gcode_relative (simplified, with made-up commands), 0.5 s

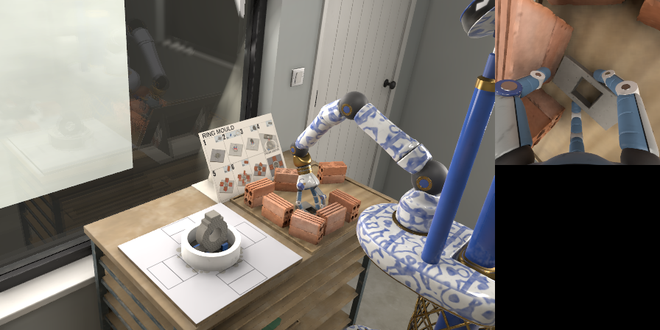R 448 29 36, -50 5 -87, 86 -9 -50, 71, tips 0 -54 147, 34 17 151, -35 17 151. Base. Camera -385 1295 984, 62 -64 -46, -69 -72 7

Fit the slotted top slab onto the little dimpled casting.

G91 G1 X0.2 Y0.1 Z13.6 A0.0 B0.0 C0.0 S56.4
M100 (index) -0.7 1.7 0.0
M100 (middle) 0.6 1.8 0.0
